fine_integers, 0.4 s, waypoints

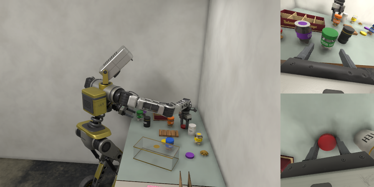R 516 -405 14, 0 -1 -100, -29 -96 1, 55. L 304 -19 50, 54 -77 -34, -82 -58 0, 84. Base. Camera -955 -1383 938, 66 67 -35, 72 -70 2
51574,-40466,1450,31026,-4542,58,5539,30424,-1918,5021,19688,-10175,13797,8376,0,0,0

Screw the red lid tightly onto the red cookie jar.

51884,-39430,2541,31213,-3002,59,4543,30424,-1914,5017,19687,-10174,13796,8376,1,1,-3
